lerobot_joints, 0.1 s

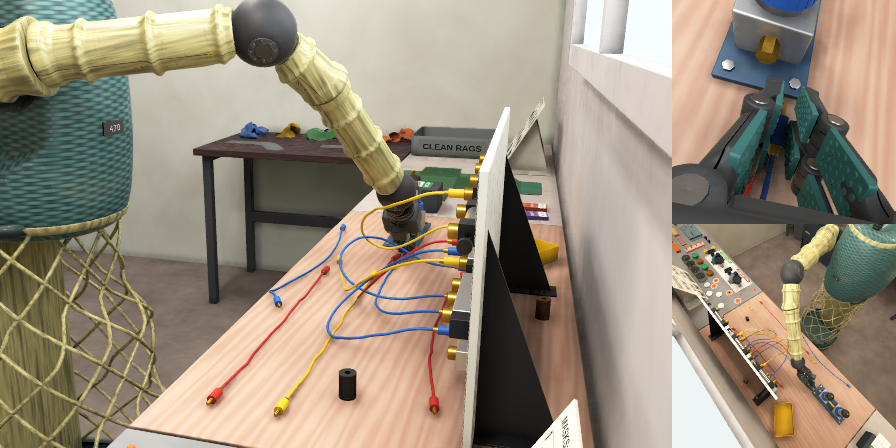R joints 102 -18 38 73 32 -18 -102, 692 444 36, -6 71 -70, 100 8 -1, 13. Torso joints 710. Camera 1089 -1113 527, -34 90 -27, 94 35 0
{"j1.pos": 101.5, "j2.pos": -18.0, "j3.pos": 38.3, "j4.pos": 72.8, "j5.pos": 31.7, "j6.pos": -17.9, "j7.pos": -102.2, "grip.pos": 12, "t1.pos": 709.9}

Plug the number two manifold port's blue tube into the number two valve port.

{"j1.pos": 104.9, "j2.pos": -16.3, "j3.pos": 39.8, "j4.pos": 76.7, "j5.pos": 32.4, "j6.pos": -15.5, "j7.pos": -100.5, "grip.pos": 0, "t1.pos": 710.0}
